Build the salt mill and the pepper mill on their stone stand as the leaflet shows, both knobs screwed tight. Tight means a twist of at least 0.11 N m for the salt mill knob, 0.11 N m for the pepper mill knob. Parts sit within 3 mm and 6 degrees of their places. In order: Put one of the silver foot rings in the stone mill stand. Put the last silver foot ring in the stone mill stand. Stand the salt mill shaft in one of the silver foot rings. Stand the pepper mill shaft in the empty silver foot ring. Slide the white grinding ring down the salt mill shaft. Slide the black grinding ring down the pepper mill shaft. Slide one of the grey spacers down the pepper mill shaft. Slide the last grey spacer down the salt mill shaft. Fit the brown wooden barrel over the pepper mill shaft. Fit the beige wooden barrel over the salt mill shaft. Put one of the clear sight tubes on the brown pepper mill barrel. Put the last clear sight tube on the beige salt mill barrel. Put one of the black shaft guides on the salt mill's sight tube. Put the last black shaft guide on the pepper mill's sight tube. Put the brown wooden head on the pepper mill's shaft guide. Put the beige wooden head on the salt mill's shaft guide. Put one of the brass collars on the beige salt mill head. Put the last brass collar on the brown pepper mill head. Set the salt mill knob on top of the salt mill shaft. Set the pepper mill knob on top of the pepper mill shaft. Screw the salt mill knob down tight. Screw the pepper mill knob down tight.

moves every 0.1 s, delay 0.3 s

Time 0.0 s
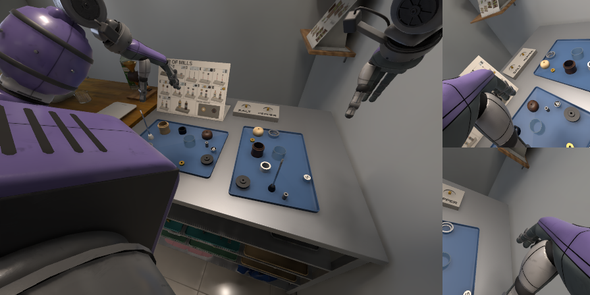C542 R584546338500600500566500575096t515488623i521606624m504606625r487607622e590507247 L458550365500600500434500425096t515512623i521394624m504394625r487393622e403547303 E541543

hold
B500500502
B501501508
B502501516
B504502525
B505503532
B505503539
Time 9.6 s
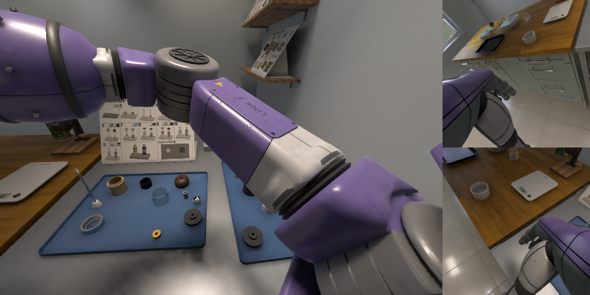C531 R398551276482576437447546571072t515488623i516606624m506543574r490540566e490512319 L377552166500600500578500438096t515512623i521394624m504394625r487393622e433561125 E448531

R498481493450534486500e516502511
R496479501447537483500e517501511
R495480509446537480500e518502511
R494480518442538476500e519503511
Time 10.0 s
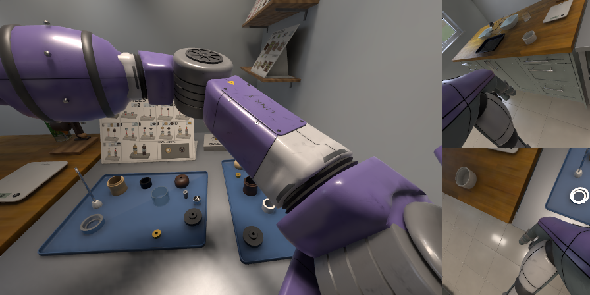C531 R398543268453527416483591538072t515488623i516606624m506543574r490540566e497512324 L378552166500600500578500438096t515512623i521394624m504394625r487393622e433561125 E448531

R494485526440538473500e518506511
R495488532440538472500e520503510
R497495538438538471500e519502509
R499502542438536471500e519505509
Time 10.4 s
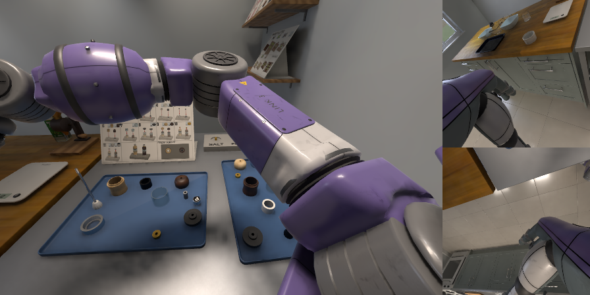C531 R394534274414490450514590458072t515488623i516606624m506543574r490540566e504513328 L377552166500600500578500438096t515512623i521394624m504394625r487393622e433561125 E448531

R501507545436535472500e518505508
R505513546435535473500e520505508
R509518545437534475500
R512523542439533477500
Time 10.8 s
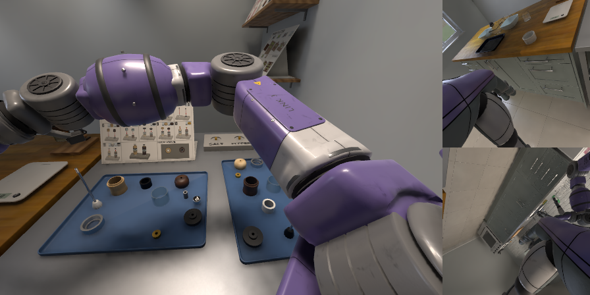C531 R392533293401513507495514401072t515488623i516606624m506543574r490540566e512514332 L378552166500600500578500438096t515512623i521394624m504394625r487393622e433561125 E448531

R515525539441532479500
R517528536444532480500
R519528531448531483500e515501503
R521528527452530485500e515502503
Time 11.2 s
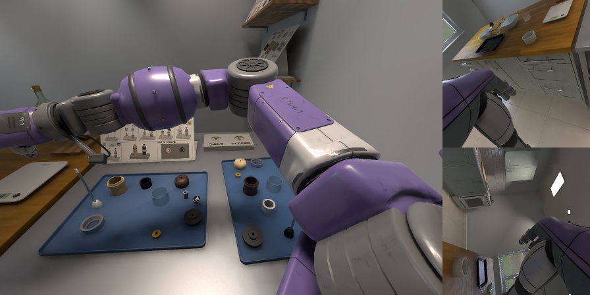C531 R397543313423562517442444441072t515488623i516606624m506543574r490540566e520517335 L377552166500600500578500438096t515512623i521394624m504394625r487393622e433561125 E448531

R521527523457528486500e514501502
R521526519461526487500e512502502
R519523515467524489500e512503502
R518520511472522491500e510500501
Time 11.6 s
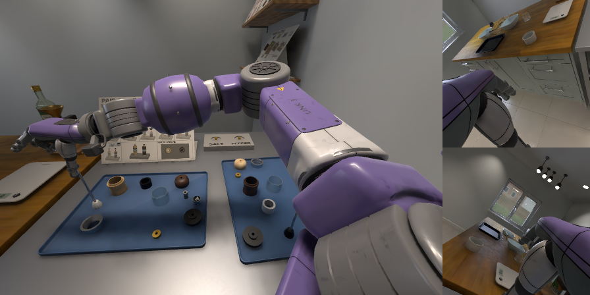C531 R406556325444582490418447521072t515488623i516606624m506543574r490540566e527518336 L377552166500600500578500438096t515512623i521394624m504394625r487393622e433561125 E448531

R517520509475519492500
R514514507481515494500
R511512504486511494500
R507508503491508496500
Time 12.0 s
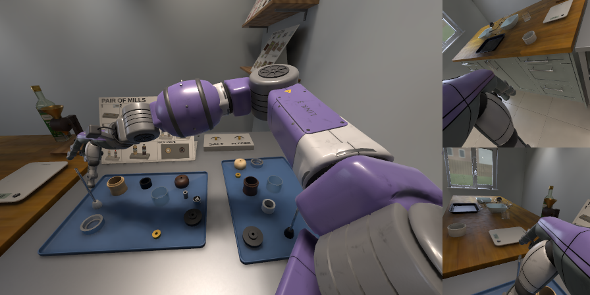C531 R414565330449581470426477563072t515488623i516606624m506543574r490540566e530519337 L377552166500600500578500438096t515512623i521394624m504394625r487393622e433561125 E448531

R503504501495504498500
R501501500
hold
hold
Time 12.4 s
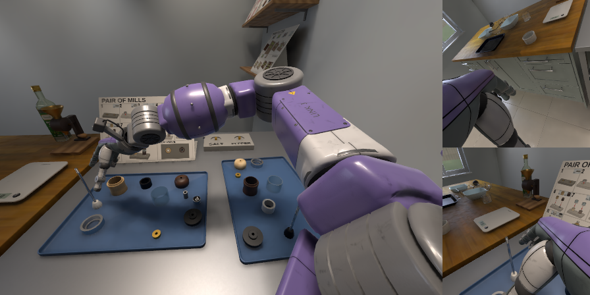C531 R419570332449576461438499579072t515488623i516606624m506543574r490540566e533520337 L377552166500600500578500438096t515512623i521394624m504394625r487393622e433561125 E448531

R500505499t500502500i500499500
R501512497t500507502i500493502e499504501
R502524494t500512501i500489501e498509502
R502533492t500515501i500485501
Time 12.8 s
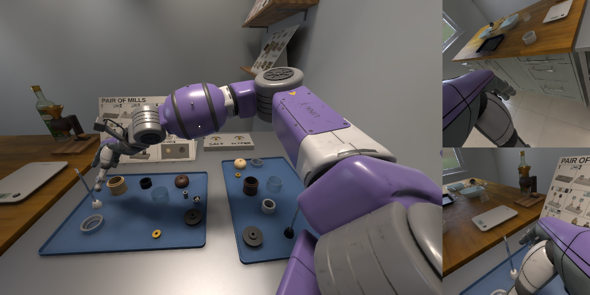C531 R419571332449576460439500579071t515488623i516605624m506543574r490540566e532521337 L377552166500600500578500438096t515512623i521394624m504394625r487393622e433561125 E448531

R502537492i500488500
R501533493t500503500i500495500
R498531491501500500500t500501500
R493524491t500508500i500492500m500500499r500500499
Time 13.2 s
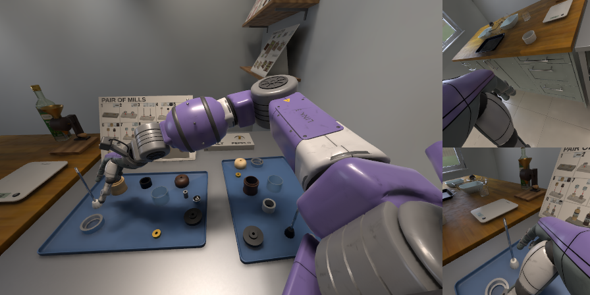C531 R420583329449576460438500579048t515504625i516589625m506543574r490540566e531527338 L378551166500600500578500438096t515512623i521394624m504394625r487393622e433561125 E448531

R493516493t500501500i500499500m500501500r500500501
R495510496t500506500i500493500r500499500 L500500500
R497504498t500498500i500503500r500500501
hold
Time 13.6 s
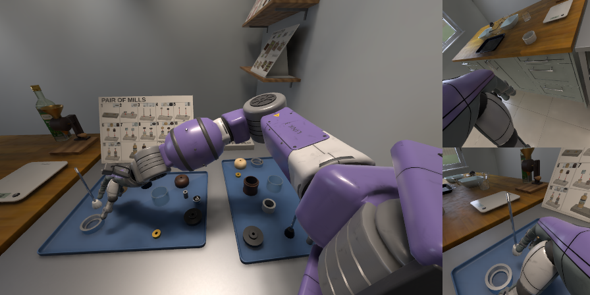C531 R418593325449577461438500579041t515507625i516584626m506543574r490540565e529533338 L378551166500600500578500438096t515512623i521394624m504394625r487393622e433561125 E448531

R500500500500499500500
Re500496500
hold
hold
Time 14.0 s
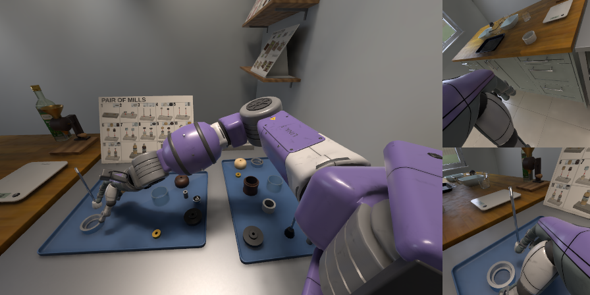C531 R417595324450577461438499578043t515507625i516586626m506544574r490540566e527535338 L378551166500600500578500438096t515512623i521394624m504394625r487393622e433561125 E448531

R497504499
R494507498499501500500
R490513496
R487516494500501500500
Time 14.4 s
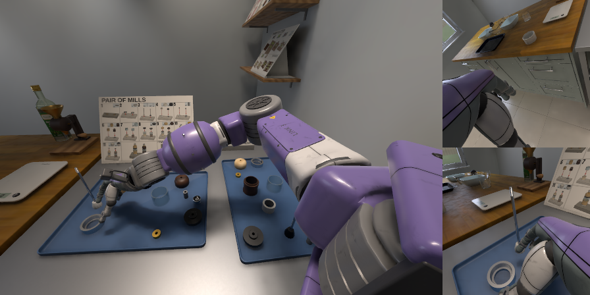C531 R417596324450577460438499578044t515507625i516586626m506544574r490540566e526535338 L378551166500600500578500438096t515512623i521394624m504394625r487393622e433561125 E448531

R488516493
R491512494
R494509496
R496506498
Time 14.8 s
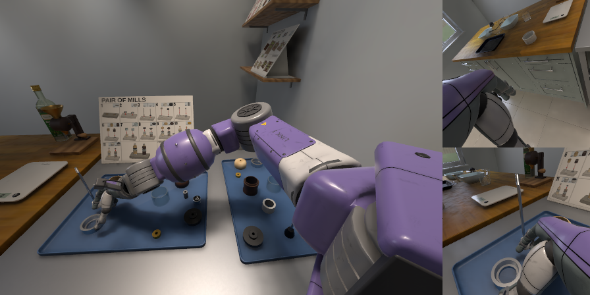C531 R412602322449577461439500579044t515507625i516586626m506544574r490540566e521540337 L378551166500600500578500438096t515512623i521394624m504394625r487393622e433561125 E448531

hold
R500501499
hold
R500500500
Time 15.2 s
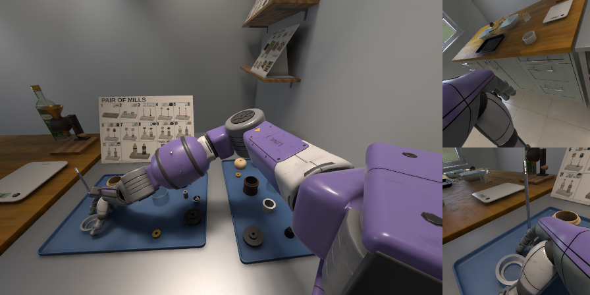C531 R410604321449577460439500579044t515507625i516586626m506544574r490540566e519542336 L378551166500600500578500438096t515512623i521394624m504394625r487393622e433561125 E448531

Rt500501500i500498500
Rt500507500i500492500
Rt500510500i500490500
Rt500509500i500495500
Rt500502500i500496500
Rt500501499i500495499r500500499
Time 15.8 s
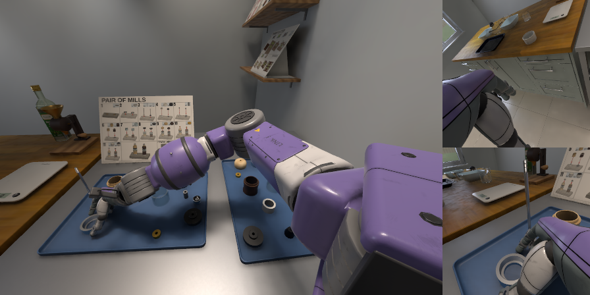C531 R410604321449577461439500579038t515510625i516582626m506544574r490540566e519543336 L378551166500600500578500438096t515512623i521394624m504394625r487393622e433561125 E448531

Rt500506499i500489499m500500497r500500497
Rt501513498i501486498
Rm500500497r500500497
Rt501517498i501485498m500500497r500500497
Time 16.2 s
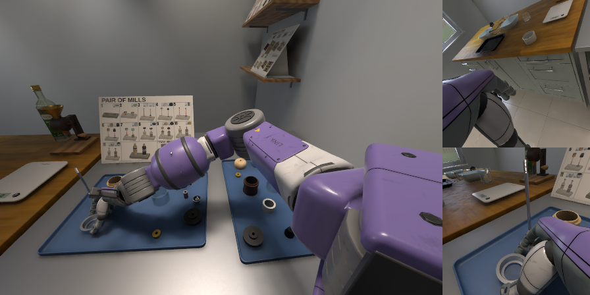C531 R410604321449577461439500579033t515512624i515578625m506544574r490540566e519543336 L378551166500600500578500438096t515512623i521394624m504394625r487393622e433561125 E448531

R500499500m500500497
Rm500500497r500500497
R500499500i502485497m500500497r500500497
R500495500t501515498m500500497
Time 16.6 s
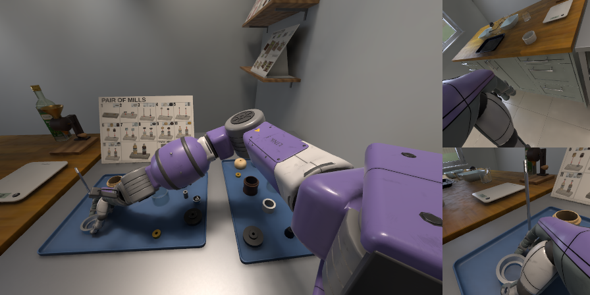C531 R410604321449577461439500579032t515514624i515576626m506544569r490540562e519542336 L378551166500600500578500438096t515512623i521394624m504394625r487393622e433561125 E448531

R500491500t501514498i502486497m500500497r500501497e500491500
R501489500e502489501
R502488502t501516498i502485498m500500497e503490501
R507489508m500501498r500501499e508490502
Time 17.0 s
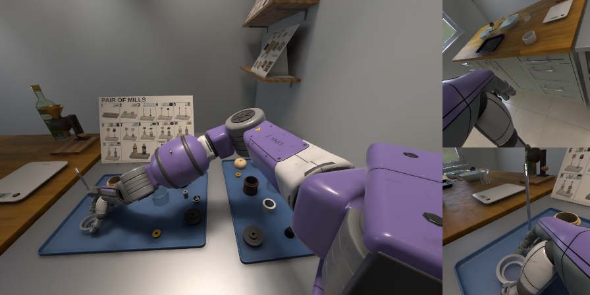C531 R410603321449577461439500579032t515513624i515576625m506544566r490540559e519542336 L378551166500600500578500438096t515512623i521394624m504394625r487393622e433561125 E448531

R512486516500501500500e514488503
R520485525500503500500e522487504
R526481531500504500500e530485504
R529479535499506500500e534486503
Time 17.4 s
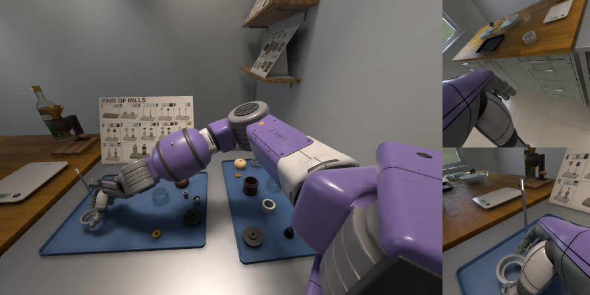C531 R413598324449577461439500579032t515513624i516576626m506545563r490542556e522537337 L377552166500600500578500438096t515512623i521394624m504394625r487393622e433561125 E448531

R531481536499509500500t501515498i501486497r500501499e534488501
R533483539500512500500e533490499
R532486538500513500500e532495498
R533489540500515499500e531499497
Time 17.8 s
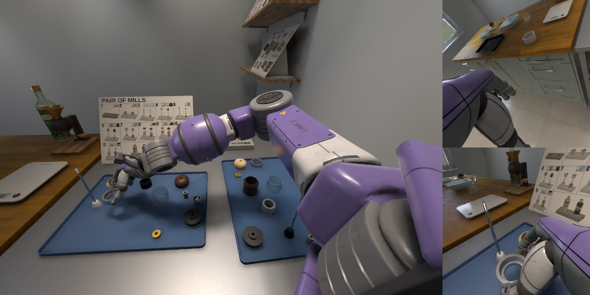C531 R425589339445576466447500585032t515513624i516576626m506545563r490542556e536531339 L378552166500600500578500438096t515512623i521394624m504394625r487393622e433561125 E448531

R534492539500517499500e527504497
R533492539501518500500e525502496
R535497540500518500500e522504496
R532493540500517501500e520501495
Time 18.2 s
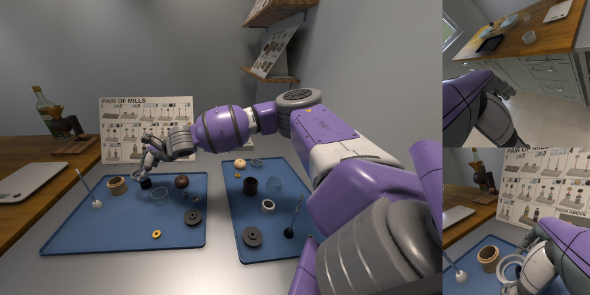C531 R437585355440576477464500593032t515513624i515576625m506545563r490543555e546531338 L377552166500600500578500438096t515512623i521394624m504394625r487393622e433562125 E448531

R534499540500517499500e516502496
R534498540501518500500
R534500541500518500500
R533500540500518500500
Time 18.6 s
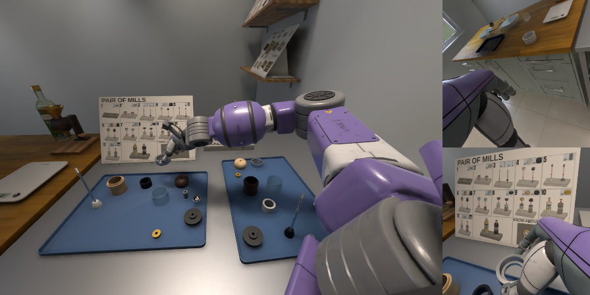C531 R453582375436576495493501600032t515513624i515576625m506545563r490543555e558531335 L377552166500600500578500438096t515512623i521394624m504394625r487393622e433561125 E448531

R533501540500517499500
R533501540500517499500
R533502540500518500500e500499500
R533503539501518500500e497498501
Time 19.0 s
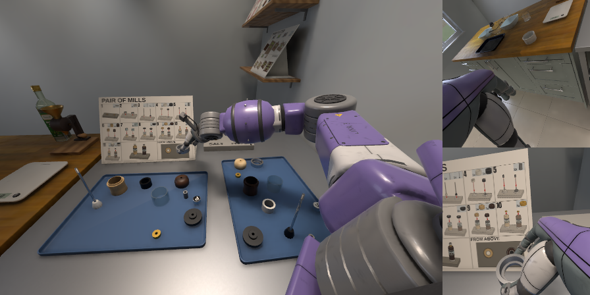C531 R468582393437577512519501598032t515513624i515576625m506545563r490543555e563533334 L378552166500600500578500438096t515512623i521394624m504394625r487393622e433561125 E448531

R532503539501517500500e494499502
R533505540500516500500e492501503
R532505540500515500500e490501503
R532507540500513500500e486502505
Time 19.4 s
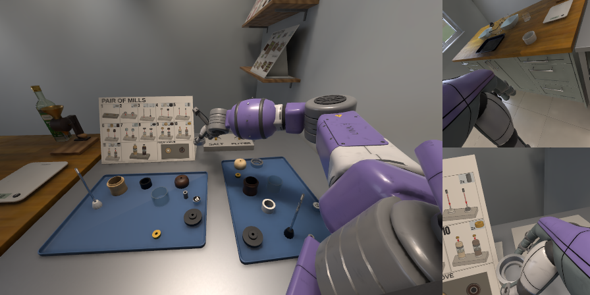C531 R483584411442576528544501590032t515513624i515576625m506545563r490543555e562533335 L377552166500600500578500438096t515512623i521394624m504394625r487393622e433561125 E448531

R530508539501510500500
R528511537501508499500
R522511533500505499500
R513512528500503500500
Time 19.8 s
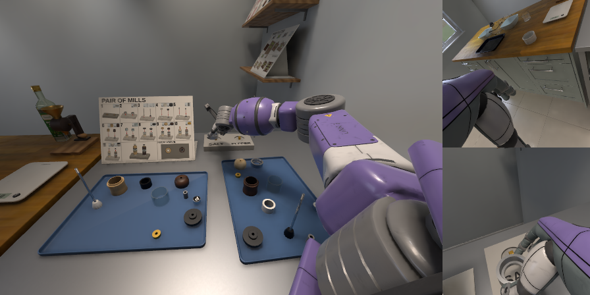C531 R495586426447576537559501581032t515513624i515576625m506545563r490543555e558533336 L378552166500600500578500438096t515512623i521394624m504394625r487393622e433561125 E448531

R505511521
R499509512
R496506506
R497503502
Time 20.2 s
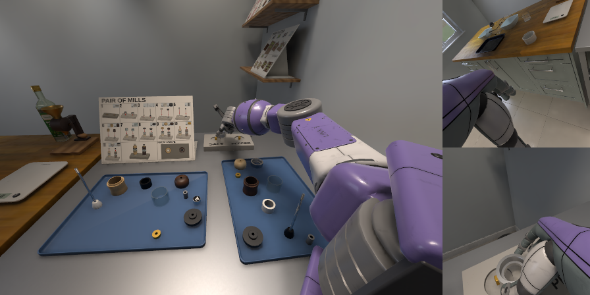C531 R503592441450577541564501577032t515513624i515576625m506545563r490543555e547537338 L378552166500600500578500438096t515512623i521394624m504394625r487393622e433561125 E448531

hold
hold
R499500500
hold
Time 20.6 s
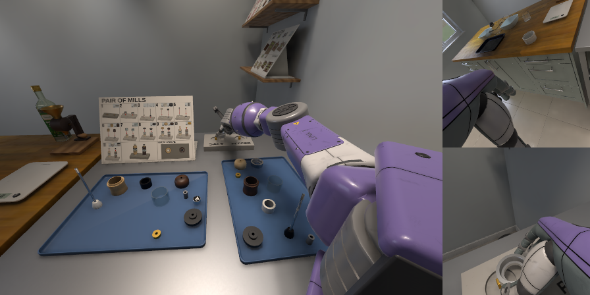C531 R502594442450576541564501577032t515513624i515576625m506545563r490543555e544539338 L378552166500600500578500438096t515512623i521394624m504394625r487393622e433561125 E448531

hold
R496500501501500500500
R491501502
R488503503
R488505503
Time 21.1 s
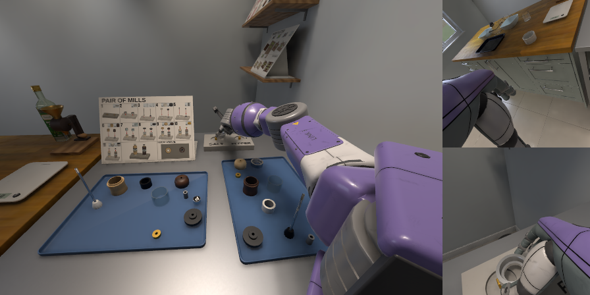C531 R502594442450576541564500577032t515513624i515576625m506545563r490543555e543539338 L378552166500600500578500438096t515512623i521394624m504394625r487393622e433561125 E448531

R490506502
R494505502
R497505501
R498505500
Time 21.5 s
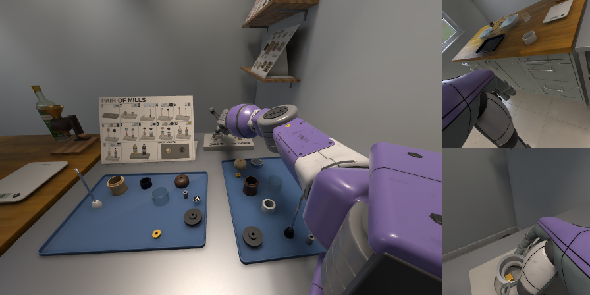C531 R498595443450576541564500577032t515513624i515576625m506545563r490543555e538541338 L378552166500600500578500438096t515512623i521394624m504394625r487393622e433561125 E448531

R499505500
R500505500
R500505500
R500504500
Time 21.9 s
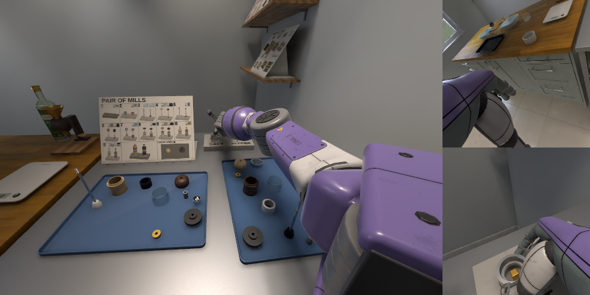C531 R496597444450576542564500577032t515513624i515576625m506545563r490543555e534543338 L378552166500600500578500438096t515512623i521394624m504394625r487393622e433561125 E448531

R500503500
R500501500
hold
hold
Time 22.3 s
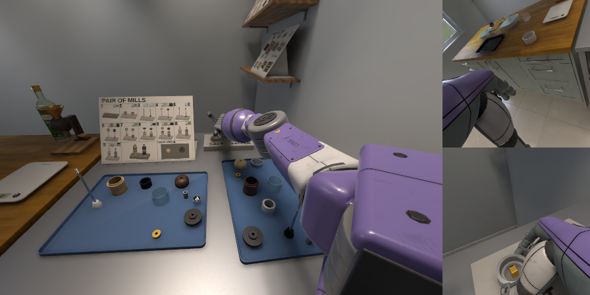C531 R496599444450576542564500577032t515513624i515576625m506545563r490543555e533545338 L378552166500600500578500438096t515512623i521394624m504394625r487393622e433561125 E448531

hold
Rt501508499i501492499
Rt501500500i500499500
Rt500499500i500501500
Rt500499500i500502500
Rt500498500i500502500
R501499500t500497500i500503500
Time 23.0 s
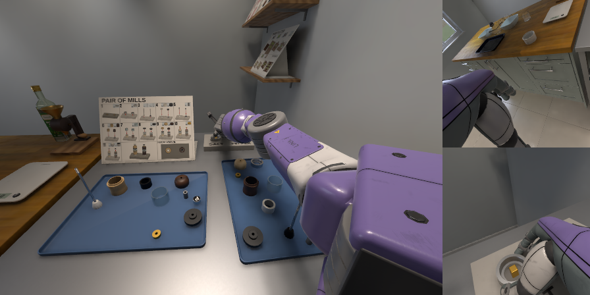C531 R496600444450576542564500577033t515512624i515576625m506545563r490543555e533545338 L378552166500600500578500438096t515512623i521394624m504394625r487393622e433561125 E448531

R503496498t500493500i500508500m500499504r500498504
R505492496t500496500i500508500m500500506r500497506
R508488493m500500506r500497507e521483501
R510486491m500500506r500499506
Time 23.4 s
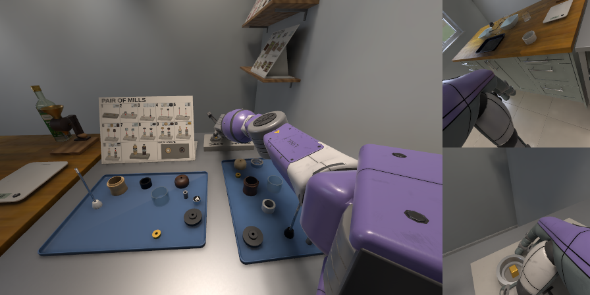C531 R496599444450576542564500577038t515510624i515580625m506545563r490543556e535544338 L378552166500600500578500438096t515512623i521394624m504394625r487393622e433561125 E448531

R514488488m500499505r500500504
R517492485m500499504r500500503
R524494478
R530494471500501500500r500500501
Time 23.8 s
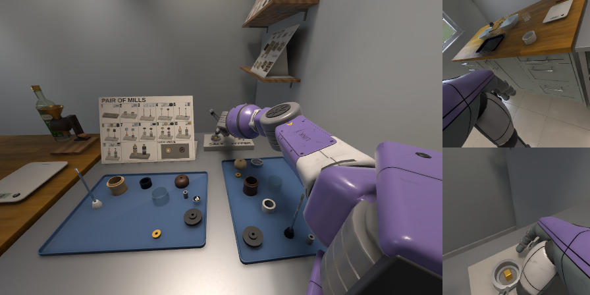C531 R500594441450576542564500577045t515506624i515587625m506544571r490540564e545537338 L378552166500600500578500438096t515512623i521394624m504394625r487393622e433561125 E448531

R534494465500502500500
R535495462500502500500
R536497460499502500500
R536498459499503500500
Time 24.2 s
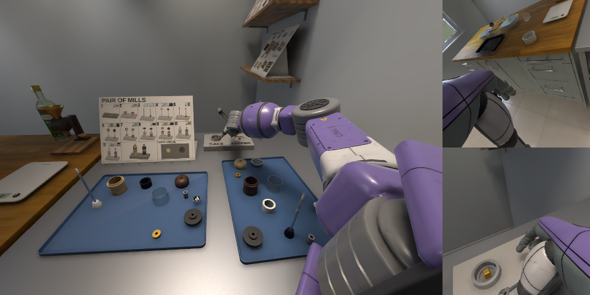C531 R511591430451576543565499576044t515506624i515587625m506544574r490540566e567536333 L378552166500600500578500438096t515512623i521394624m504394625r487393622e433561125 E448531

R535497460499503500500e543510466
R535498460499502500500e540514464
R535498460499502500500
R535498461499502500500
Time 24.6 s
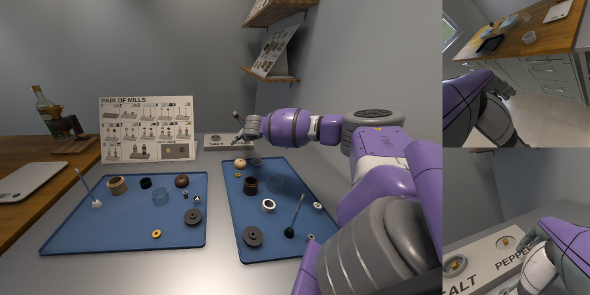C531 R526589413453576545569499573044t515506624i515587625m506544574r490540566e587539320 L378552166500600500578500438096t515512623i521394624m504394625r487393622e433561125 E448531

R532498465500502500500
R527499471500502500500e521508466
R521503478
R514508484
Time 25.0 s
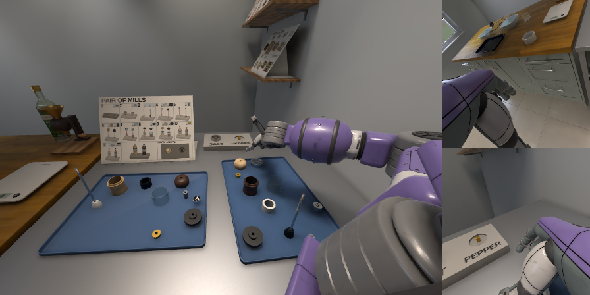C531 R541588396455576546571500570044t515506624i515587625m506544574r490540566e601544303 L378552166500600500578500438096t515512623i521394624m504394625r487393622e433561125 E448531

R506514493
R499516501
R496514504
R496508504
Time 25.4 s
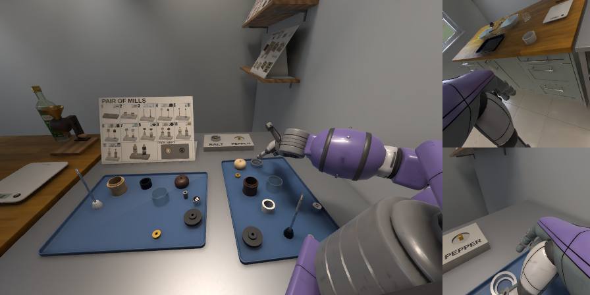C531 R549590387455576547572500569044t515506624i515587625m506544574r490540566e606546295 L377552166500600500578500438096t515512623i521394624m504394625r487393622e433562125 E448531

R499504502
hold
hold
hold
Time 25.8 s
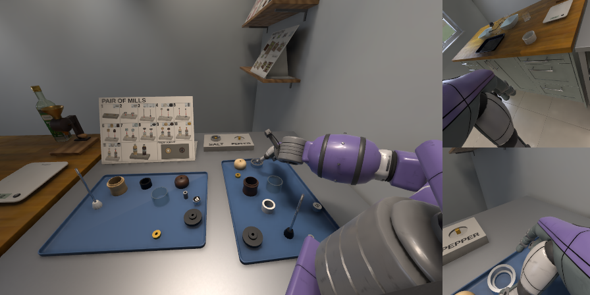C531 R548595389455576547572500569044t515506624i515587625m506544574r490540566e605546297 L377552166500600500578500438096t515512623i521394624m504394625r487393622e433561125 E448531

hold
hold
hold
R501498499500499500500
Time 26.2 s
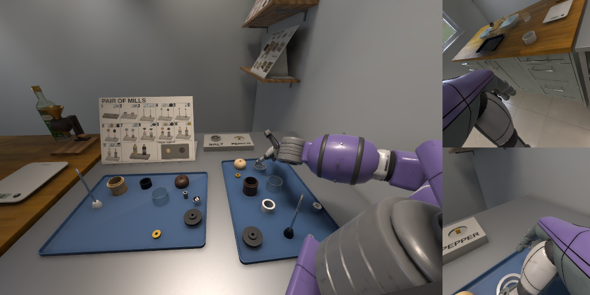C531 R548595389455576547572500569044t515506624i515587625m506544574r490540566e605546298 L377552166500600500578500438096t515512623i521394624m504394625r487393622e433561125 E448531

R502497498500497500500
R503497498500492500500
R504497498499488500500
R504498498499485500500
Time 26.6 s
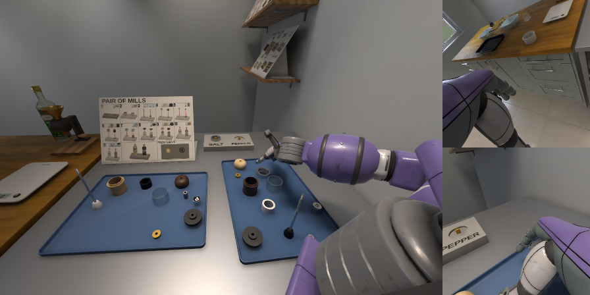C531 R548595389455576547572500570044t515506624i515587625m506544574r490540566e605546297 L377552166500600500578500438096t515512623i521394624m504394625r487393622e433561125 E448531

R505499499500483500500
R505499499501482500500
R505499499500481500500e502481497
R505500498500481500500e500472501
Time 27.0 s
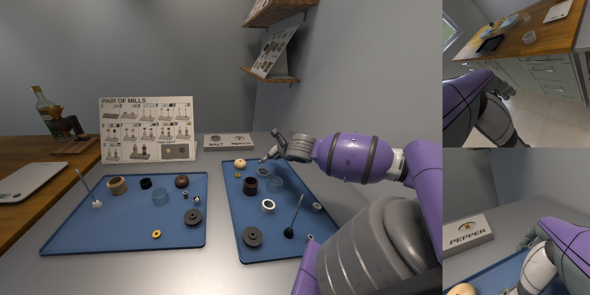C531 R549594387447577536557500582044t515506624i515587625m506544574r490540566e608543292 L377552166500600500578500438096t515512623i521394624m504394625r487393622e433561125 E448531

R504499499500482500500e494460510
R503499499500486500500e490462515
R503500501500491500500e493478509
R503500501500493500500e501506499
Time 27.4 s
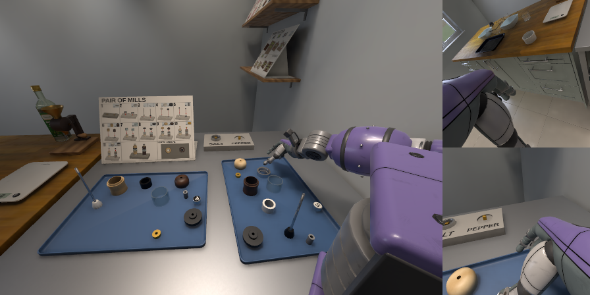C531 R551593386439577521532500595044t515506624i515587625m506544574r490540566e608530293 L378552166500600500578500438096t515512623i521394624m504394625r487393622e433561125 E448531

R502500500500492500500
R501500499500489500500
R502500499500486500500
R502500499500482500500
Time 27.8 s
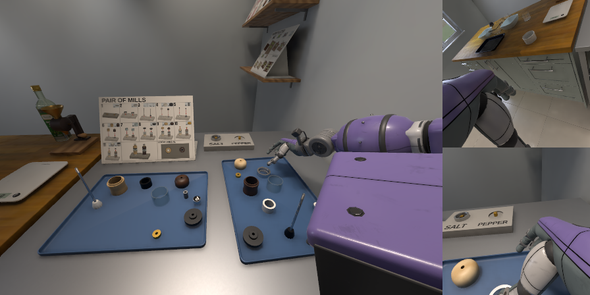C531 R552593386437577512518500598044t515506624i515587625m506544574r490540566e607529293 L378552166500600500578500438096t515512623i521394624m504394625r487393622e433561125 E448531

R503500498500480500500
R503501498500481500500
R503501499500481500500
R502500499500482500500
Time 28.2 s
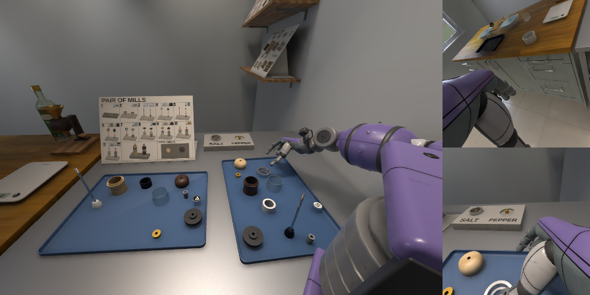C531 R553593385436577497496500600044t515506624i515587625m506544574r490540566e607544293 L378551166500600500578500438096t515512623i521394624m504394625r487393622e433561125 E448531

R502500499500484499500
R501502499500486499500
R500503499500488500500
R499503499500491500500
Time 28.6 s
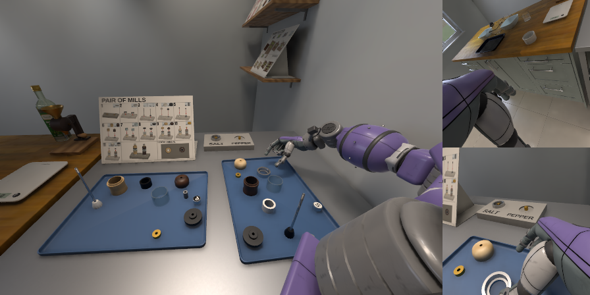C531 R554593384438576482472500596044t515506624i515587625m506544574r490540566e604548297 L378551166500600500578500438096t515512623i521394624m504394625r487393622e433561125 E448531

R498503499500495500500
R498503498500497500500
hold
hold
